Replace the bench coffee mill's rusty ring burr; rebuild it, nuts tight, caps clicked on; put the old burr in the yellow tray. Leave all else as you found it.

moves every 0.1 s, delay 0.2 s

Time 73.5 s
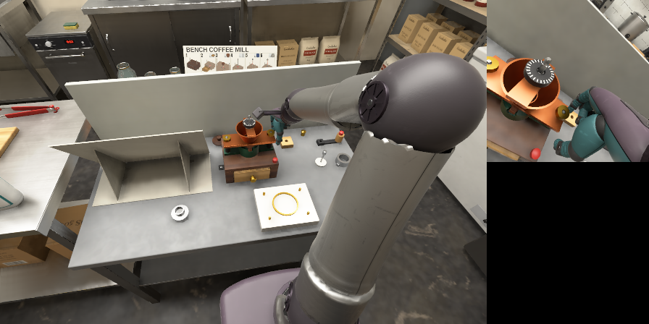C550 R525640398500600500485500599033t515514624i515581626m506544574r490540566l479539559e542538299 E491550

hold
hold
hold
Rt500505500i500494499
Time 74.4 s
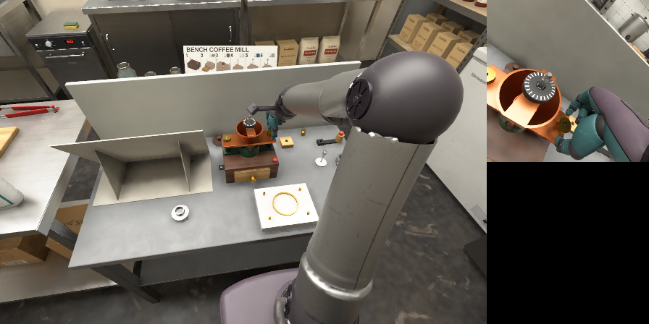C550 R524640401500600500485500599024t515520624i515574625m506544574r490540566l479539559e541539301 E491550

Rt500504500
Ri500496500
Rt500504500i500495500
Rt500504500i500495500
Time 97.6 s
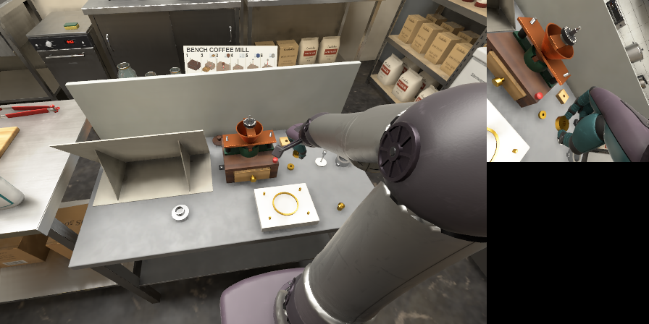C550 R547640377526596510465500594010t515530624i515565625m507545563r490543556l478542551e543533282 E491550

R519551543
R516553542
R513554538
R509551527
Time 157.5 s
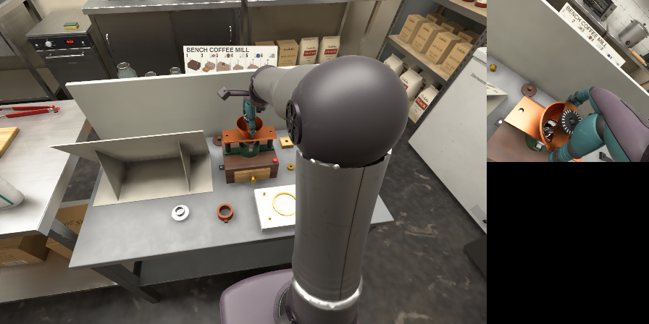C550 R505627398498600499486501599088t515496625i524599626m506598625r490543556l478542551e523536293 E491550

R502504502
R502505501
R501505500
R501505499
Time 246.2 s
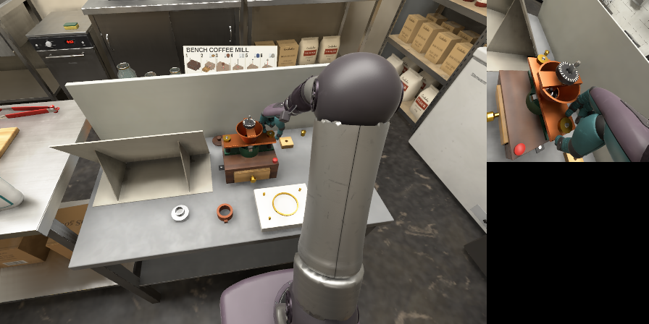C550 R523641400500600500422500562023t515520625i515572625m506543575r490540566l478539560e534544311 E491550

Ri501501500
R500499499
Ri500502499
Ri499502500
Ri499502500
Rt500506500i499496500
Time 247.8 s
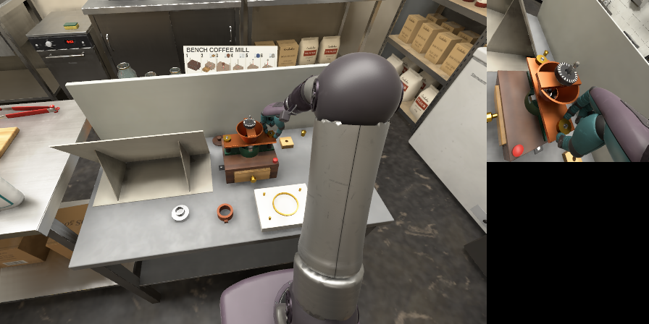C550 R523641401500600501422500562012t515526624i516563626m506544574r490540565l479539559e534544311 E491550

R501499500500513500500t504530489i505473488m500500497r500500497l501500498
R501499500500520500500t505533487i506471486m500500497l501500498
R500499500500524500500m500500497r500500497l500500498
R500499500500525500500t507532487m500500497r500501497l500500498
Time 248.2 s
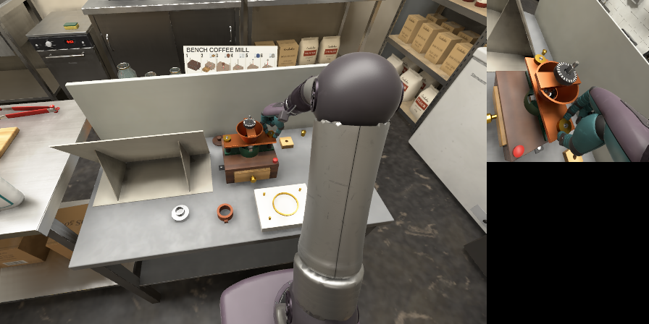C550 R523641401500600500427500569010t514528624i518563625m506544570r490540561l479540556e533543310 E491550

R502499500500526500500m500500497l500500498
R502499501501526500500
R504499501501526499500t508532487i505473487m500500497r500501498l500501498
R505498501501526499500e476498490
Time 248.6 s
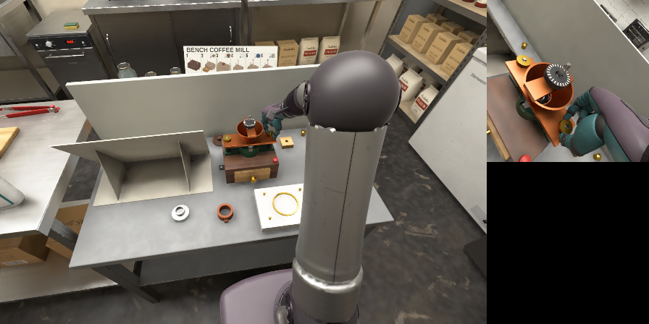C550 R522641401500600499450501586009t514529624i516561625m506544566r490541558l479540553e528540306 E491550

R505498501501526499500
R506498501501523499500t508532487m500501499r499501499l500501499
R506498501501518500500
R507498501501514500500t511532487i504475488m500501499r499501499l500501499
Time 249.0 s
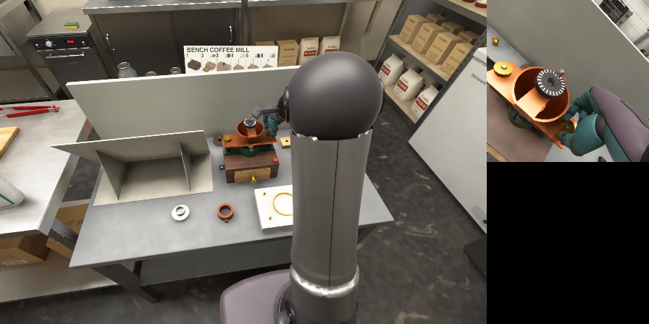C550 R522641401500600499476501597008t511529624i516560624m506544564r490542557l478541552e521540302 E491550

R509498500500511499500t498522490i504475488
R509498498500510499500t496509496i505476488
R508498498500509499500r500501500
R509498498500512499500t495510496i503475488
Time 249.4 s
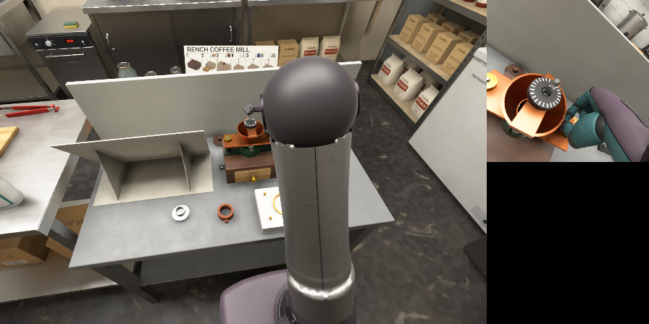C550 R522641401500600500491500600000t524550617i518556623m506545563r489543556l478542551e516540301 E491550

R510499497499518499500t496511495
R510499497500520499500
R510499497500517499500i504475487
R510499497500513499500
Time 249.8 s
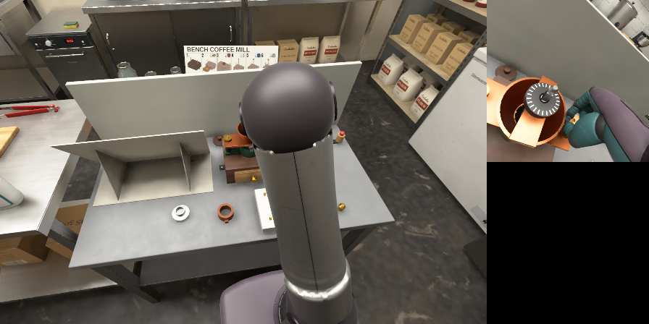C550 R522641401499600500506500600000t523549618i517555624m506545563r490543556l478542551e508542300 E491550

R510499497499511499500
R510499496499510499500
R510499496499508499500
hold
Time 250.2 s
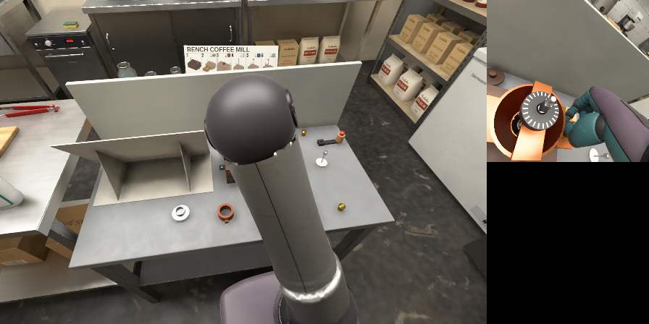C550 R522641401499600500520500598000t523549618i518555624m506545563r490543556l478542551e502544299 E491550

Rt492491506i498506501m500499512r500497510l501497509
hold
R502499499500500500500
Rt491495503i499502500
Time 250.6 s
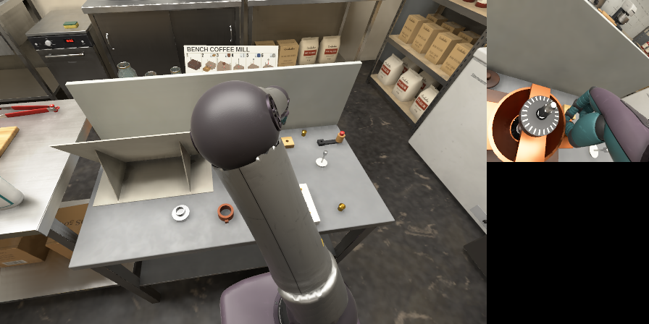C550 R522641401499600500526500597000t523548620i517558625m507543568r490541560l478540555e499545299 E491550

Rt491499500i501492498m499500500
Rt494511495i503481493m500500497r500500497l501501498
Rt497521488i505472487
R501499499500500500500t497522488i505473487m500500497l501500497
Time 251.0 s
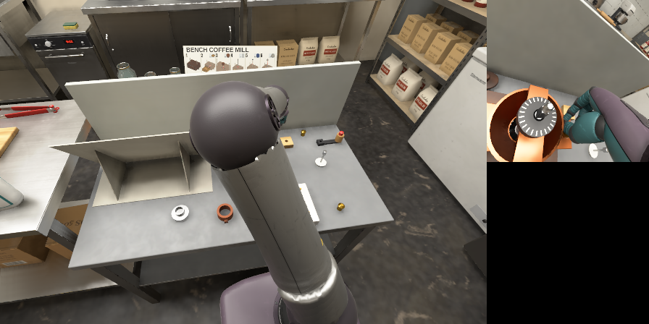C550 R521640402499600501526500597000t522548622i516559625m506544574r490540566l479539560e498546299 E491550

Rm500500497r500500497l501500497
Rt497518490m500500497
Rm500500497r500500497l500500498
Rm500500497r500501497l500500498
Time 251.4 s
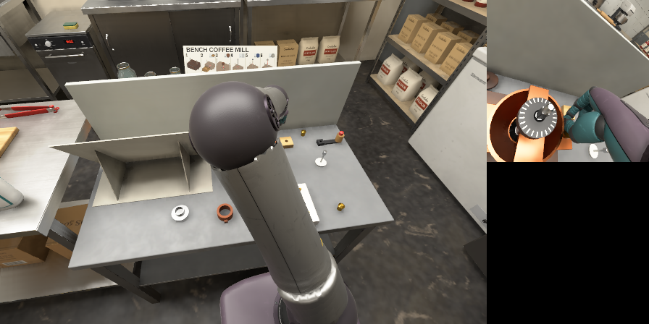C550 R521640402499600501526499597000t522552620i516557624m506544570r490540562l479539556e497546299 E491550

R501499499500500500500m500500497l500500498
Rm500500497r500501497l500501498
Rt497517489i505475487m500500497l500501498
Ri505476487m500500497r500501498
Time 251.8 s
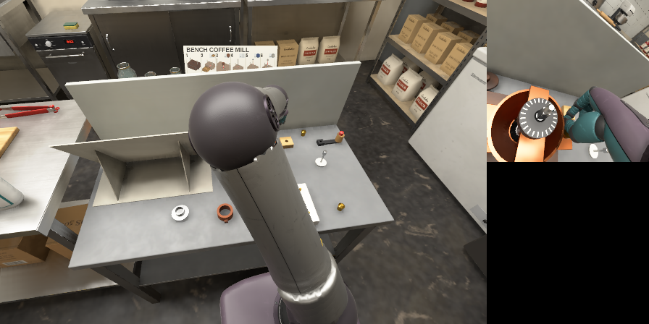C550 R521640402499600501526499597000t522552620i516557624m506544567r490541559l479539554e497546299 E491550

Rt497516489
Rt497508493i503483492m500501500r500501500
Rt495487501i500503500m500499505r500500503l500500503
Rt494466503i498522503m500498507r500498508l500499504
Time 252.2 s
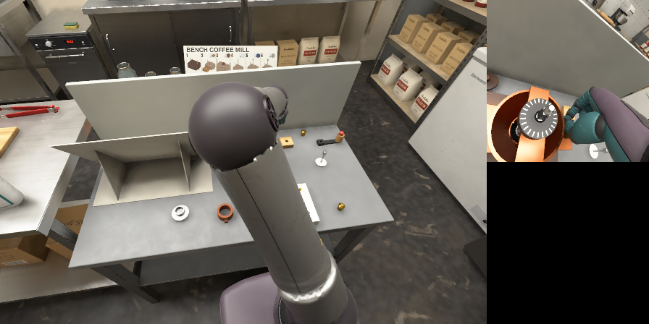C550 R521640402499600501526499597000t523551619i516556624m507544563r490542557l478540552e497546299 E491550

Rt494463504i497526504m500499508l501499507
Rt496469503i498522503r500500504
Rt498487501i499509500m500501504r500500502
Rt499497500i500501499r500500502
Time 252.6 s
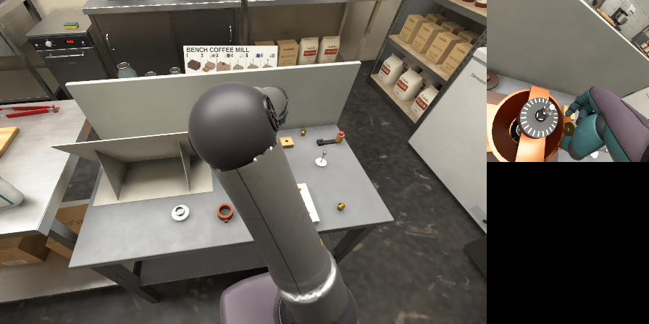C550 R521640402499600501526500597031t517516623i514580627m507543572r490540564l479539558e497546299 E491550

Rt499502501
Ri501498499
hold
Rt500501500
Rt500501500
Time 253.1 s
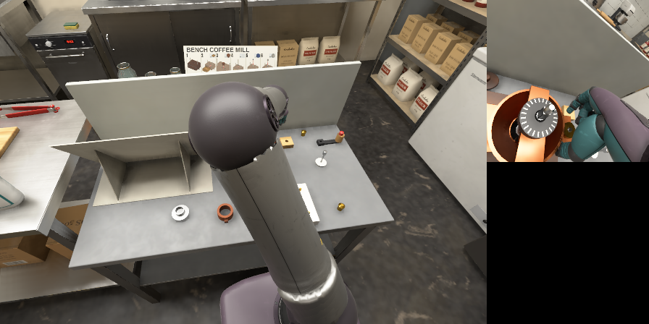C550 R521640402499600501526500597033t515514624i515580626m507544574r490540566l479539559e497546299 E491550

hold
Ri500499500
Rt500501500
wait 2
R502501498499495500500t500502500i500496499
R502502497499490500500t499505500i500495499
R503502497499484500500
R503501497500479500500t500502500
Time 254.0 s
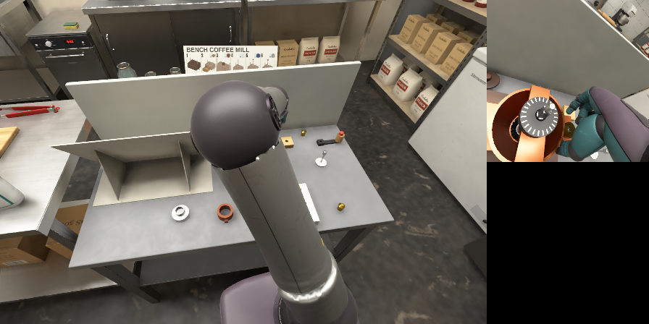C550 R521641402499600500521500598028t515517624i515575625m507544574r490540566l479539559e500545300 E491550

R503500498500477500500t501511498i501488498m500500498r500500498l500500499
R503499498501476500500t501504500i501495500m499500500r500500499l500499500
R503499499501476500500t501516497i502484497m500500498r500501498l500500498
R503499499501475500500t500495501i500506501m500500501r500500501l500500501
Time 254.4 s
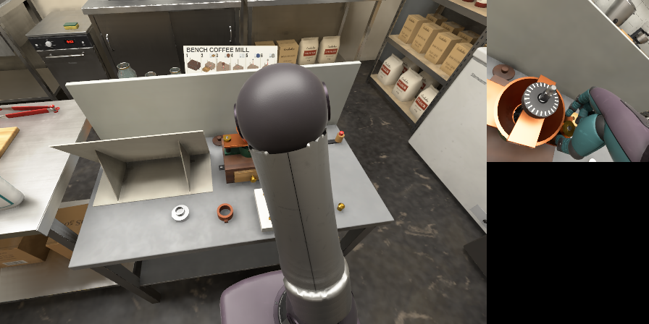C550 R522641401500600499496501600015t515525623i516567624m506544573r490540565l479539559e514541301 E491550

R503499499500475500500i499507501m500500501
R504499499500476500500t498492502i498511502
R504499499500476500500i499504501
R503500498500476501500t499499500
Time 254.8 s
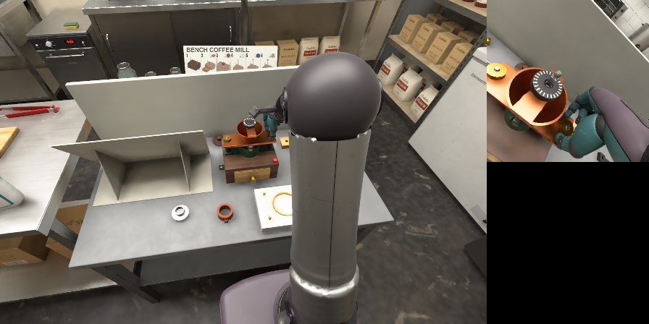C550 R522641401500600499468501595022t516521624i515572625m506543574r490540566l479539560e525540304 E491550

R503500498500475501500
R503500498500475501500e514506513
R503499498500476500500
R503500498500477500500
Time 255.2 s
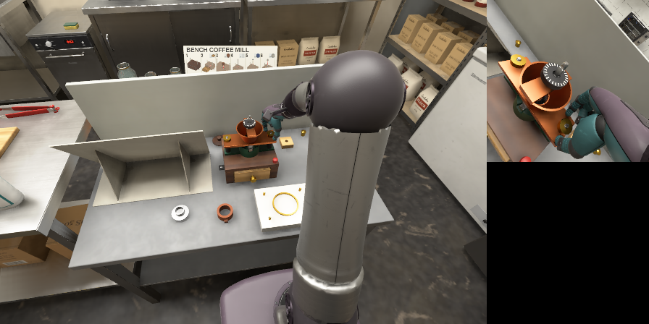C550 R523641401500600499445501584023t515520624i515573626m506543574r490540566l479539560e531541306 E491550

R502499499500481500500
R503500499500485500500
R502499499500491500500
hold
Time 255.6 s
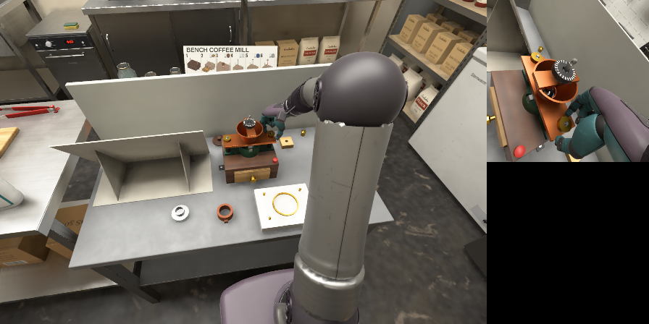C550 R524642401501600500425501566023t515520624i515573626m506543574r490540566l479539560e535543311 E491550

hold
R500500499
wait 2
R500498499500500501500
R500497500
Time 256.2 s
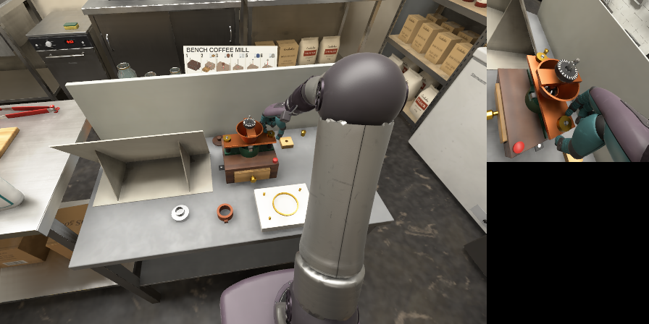C550 R524642401501600500422501563023t515520624i515573626m506543574r490540566l479539560e535544312 E491550

hold
hold
hold
Rt500505500i500493500
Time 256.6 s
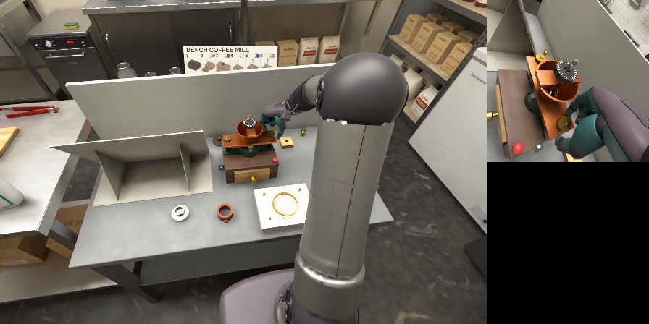C550 R524641401500600500422500563023t515520624i515573626m506543574r490540566l479539560e535544312 E491550

hold
Rt500505500i500493500
Rt500504500i500493499
Rt500504500i500498499
Rt500504500
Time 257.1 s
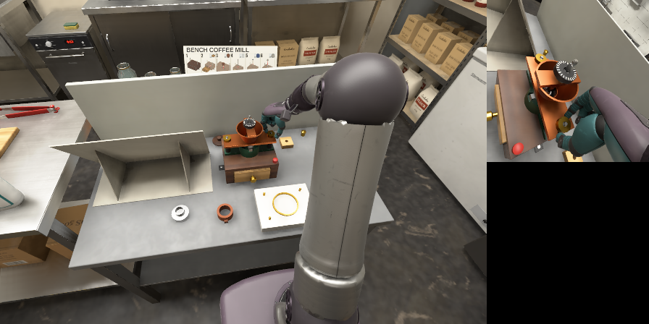C550 R524641401500600500422500563015t515525624i515567626m506543574r490540566l479539560e535544312 E491550

Rt500504500
R500499499t501510497i502487497m500500499r500500499l500500499
Rt502521493i504475492m500500497r500500497l500500497
Rt503530488i506467486l501500497
Rm500500497r500500497
R501499499501504500500t504531487m500500497r500500497l501501497
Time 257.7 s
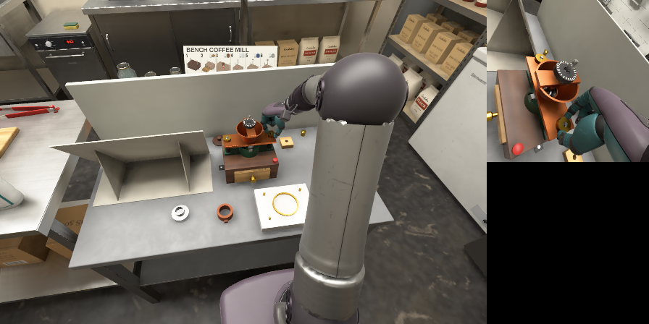C550 R524641401500600500422500563010t514529624i515564625m506544572r490540563l479539557e535544312 E491550

R501499499501509500500m500500497
R501499499501512500500m500500497r500500497
R501499500500513500500t506530488m500500497r500500497l500500498
R501499500500517500500
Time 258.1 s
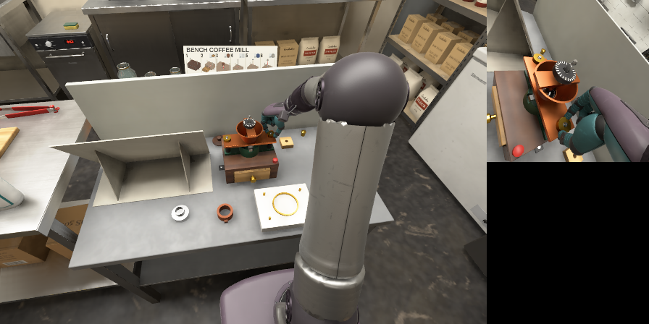C550 R524641401500600500427500568010t512529624i515564625m506544568r490540560l479540555e535543310 E491550

R501499500500520500500t508531488m500500497r500501498l500500498
R501499500501519500500
R500499498500514500500
R498499498500510500500t508530487m500501498r499501499l500501499
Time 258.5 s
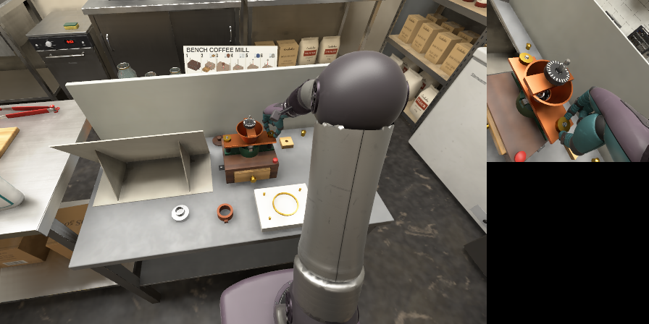C550 R524641401500600500443500582009t513530624i515563625m507544565r491541558l479540552e532541307 E491550

R498499498500509500500
R498499498500509500500
R498499498500509500500t509530488r500501499l500501499
R498499498500514500500
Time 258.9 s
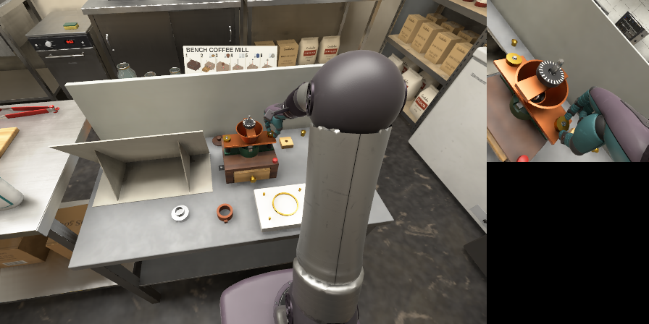C550 R524641401500600501452500587009t512530624i515563625m507545563r490541557l478541552e530541306 E491550

R498499498500518500500
R497498498500517500500
R497498498500514500500t512530488i505472488r500501499
R498499498500511500500
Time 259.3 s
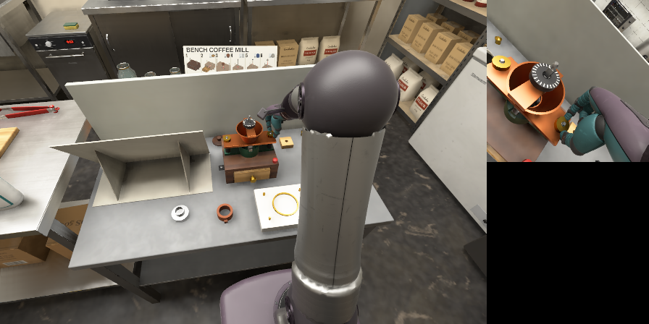C550 R524641401500600501469499595008t509530623i515562625m507545563r490542556l478542551e526540303 E491550

R498499498500509501500t515530488
R497499498500508500500
R497499498500508500500t516530487i503472487
R497499497499509500500
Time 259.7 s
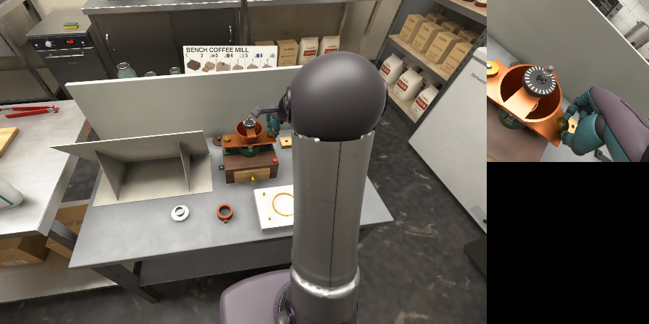C550 R524641401500600501480499598008t509531623i518562625m507545563r490543556l478542551e523539302 E491550

R497499497499509500500t518530487i503472487
R496499497499509500500
R500499499500499500500
Rt519529487
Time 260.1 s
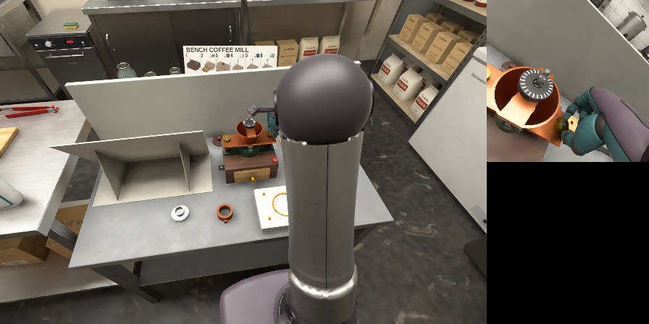C550 R525641401501600501490499600006t509532623i517562625m507545563r490543556l478542551e519540301 E491550

Rt506525490i505473487
Rt504518492i504479490
hold
R491504497499499501500t504514494i503483492
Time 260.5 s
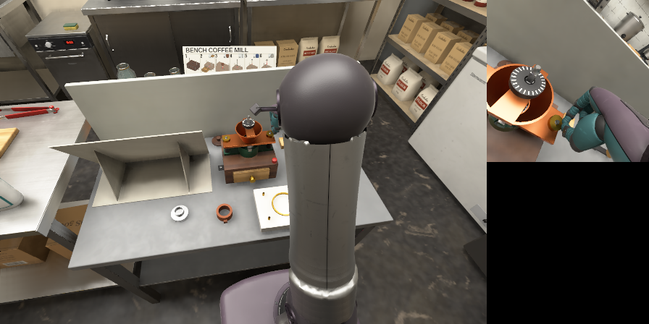C550 R526640402501600502488498599000t513544620i517552622m507545563r490543556l478542551e520539302 E491550

R491504496t504512495i503486494m500500502
Rt503495503i500507503m499496515r500500501
Rt500472507i500532506m498515548r500499502l500499501
Rt498457506i502550502m499547559r500499505l501498505
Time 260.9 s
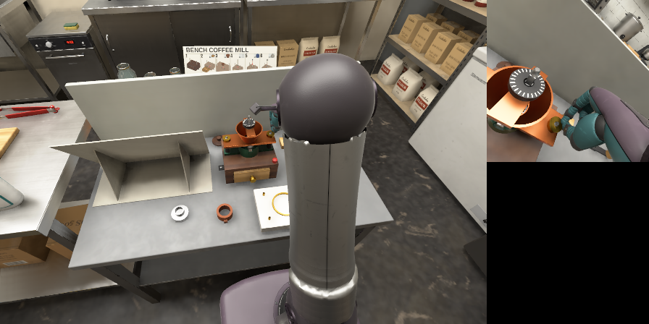C550 R527640403501600503488498599000t514545620i521553623m507544564r490543556l478542551e520539302 E491550

Rt504446503i503538500m501563544r500498509
Rt502458500i504520497m502551517l501498507
Rt503478496i502510497m501523501l500499504
Rm500508500l500500503
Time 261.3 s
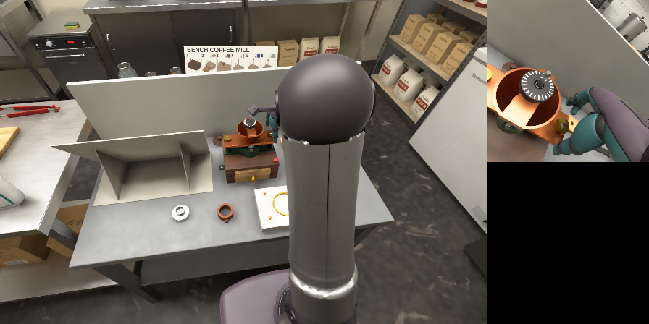C550 R525641401500600501487499599087t513496625i523598627m506598626r490541564l479540556e521539302 E491550

Rr500500501
Rt501503501i500498500m500497500l500500501
Rt501511501i500490500m500488499
R501499499500499500500
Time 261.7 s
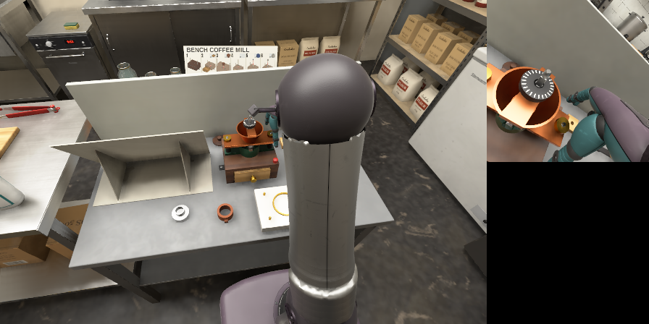C550 R525641401500600501487499599096t514488623i524602626m506606626r490541566l479539559e521539302 E491550

Rt500513500i500494499m500488500
R501499498500498500500t500511500i500492499m500487500
Rt500513500i500489500m500488500
R501500498499498500500t500513500i500489500m500488500
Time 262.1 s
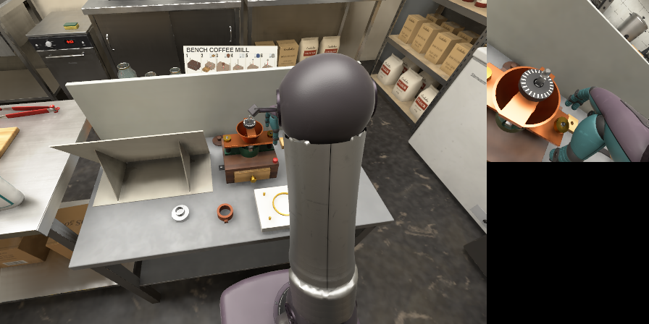C550 R525641401500600501486499599076t515502624i523592626m506592625r490541566l478539559e521539302 E491550

Rt500511500i500489500m500494500
R501499499500498500500t500506500i500498500r500500499
R501499499500498500500t500499500i500498500m500498500r500499500
R501499498500498500500t500502500i500497500m500498500
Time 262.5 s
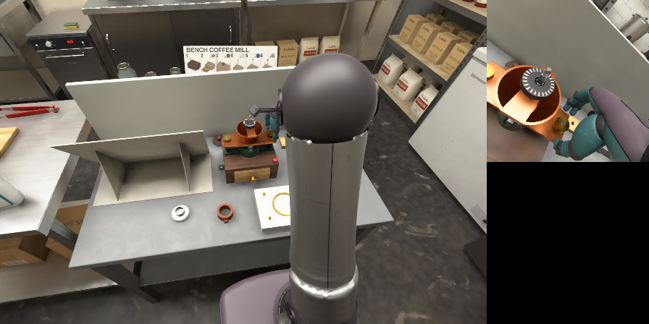C550 R525641401500600500484500599047t515517624i523578626m506579625r490541566l478539559e522539302 E491550

R500499499500497500500t501515497i499490498m500492498r500500498l501500498
R500499499500495500500t500503500i500498500m500498500r500501500l501500500
R500500499500492500500i500501500r500500501
R500500499500491501500l500500501
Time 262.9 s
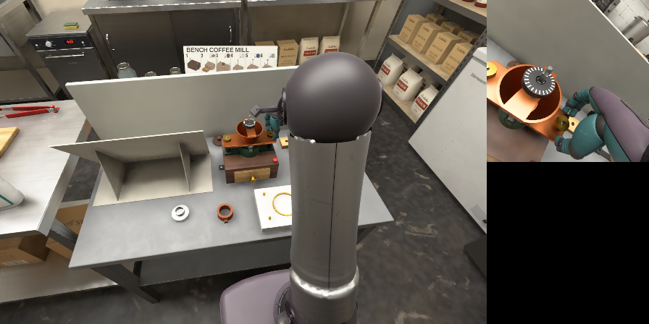C550 R525641401501600500480500598033t516525623i523572625m506573624r490540565l479539558e523539302 E491550

R500500499500490501500
R500500499500489500500
R500500499500489500500t500499500
R500499499500489500500
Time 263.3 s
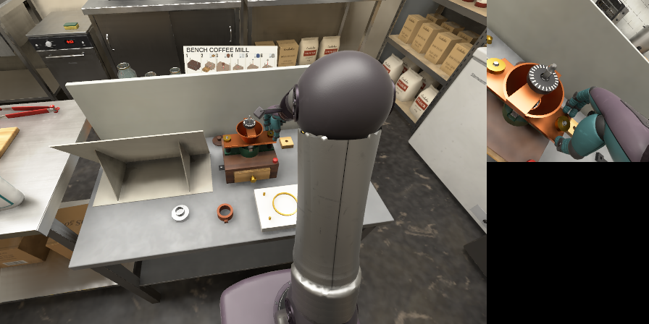C550 R524641401500600500469500595042t515519624i523576625m506576625r490540566l479539559e527539303 E491550

R499499499500490501500
R500500499500491500500
R500500499500493500500
R500500499500494500500
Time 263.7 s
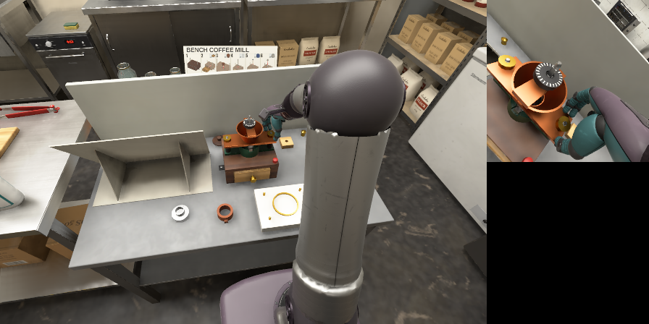C550 R524641401500600500458500591042t515518624i523576625m506576625r490540566l479539559e530540305 E491550

hold
hold
R500499499500499500500
hold
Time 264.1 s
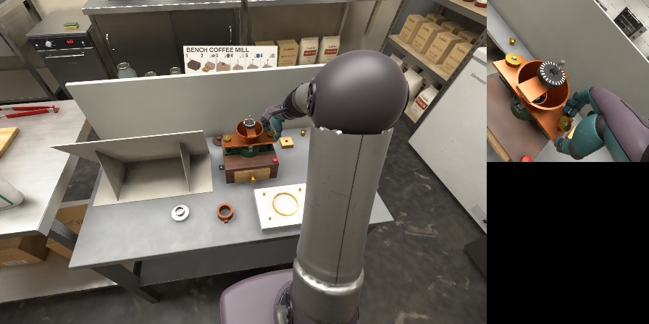C550 R524641401500600500453500588042t515518624i523576625m506576625r490540566l479539559e531540305 E491550

hold
Rt500504500i500497500m500497500
R500500499501500501500t500505500i500495500m500495500
Rt500505500
Rt500504500i500495500m500495500
R501499499500500500500t500504500i500495500m500496500
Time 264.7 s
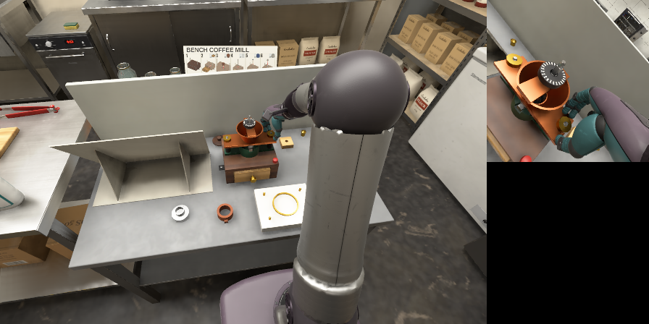C550 R524642401500600500453500588034t515522624i523571625m506571625r490540566l479539559e531540305 E491550

Rt500504500i500495500m500496500
Rt500504500i500495500m500496500
Rt500504500i500495500m500496500
Rt500504500i501500500m500496500
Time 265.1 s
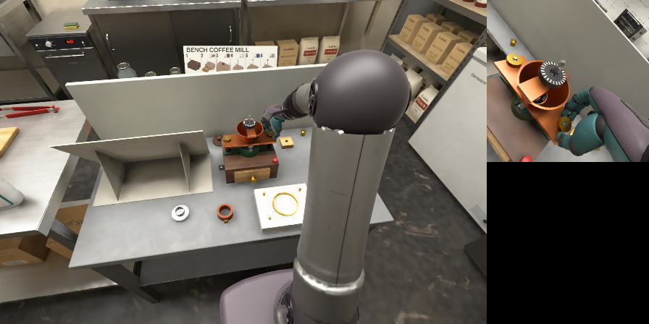C550 R524641401500600500453500588025t515527624i523566625m506567625r490540566l479539559e531540305 E491550

Rt500501500i500499500m501500500
Rt501514496i499492498m500494498r500501498l500500499
Rt503527490i498485495m499488494r500500497l500500497
R500500499500505500500l501500497
R500499499500509500500t502526490i498486495m499487494r500500497
